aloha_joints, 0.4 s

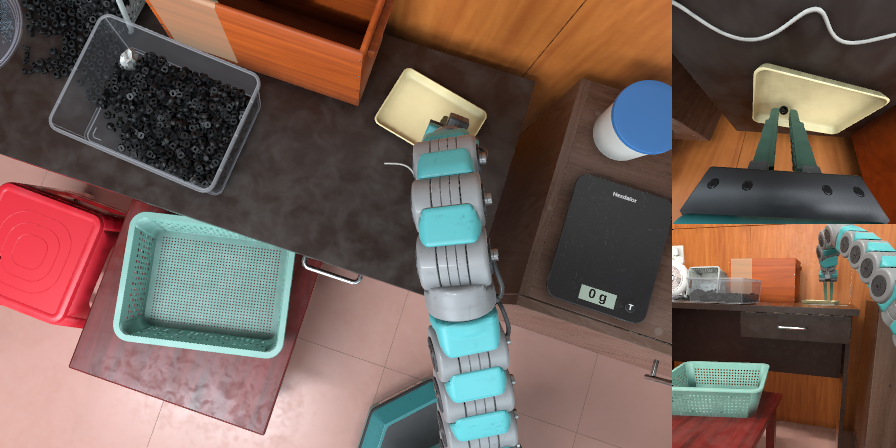R joints 17 15 -2 5 -15 30 30, 733 -275 807, 35 -40 -85, 75 66 -1, 15. Torso joints 204. Camera 555 32 1782, 11 -5 -99, -45 -89 -1
[0.304, 0.254, -0.032, 0.082, -0.263, 0.525, 0.531, 0.18, 0.204]

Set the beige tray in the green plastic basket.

[0.277, 0.208, 0.005, 0.142, -0.186, 0.454, 0.227, 0.18, 0.204]
